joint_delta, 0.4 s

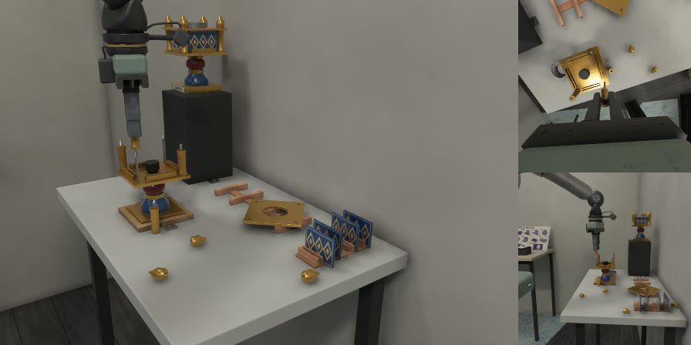R joints -31 15 -16 106 5 59 28, 480 133 185, 0 0 -100, -26 -97 0, 14. Torso joints 500. Base. Camera 230 -583 357, 55 77 -32, 82 -57 1

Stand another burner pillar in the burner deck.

R502510502513504478498486 B500500500
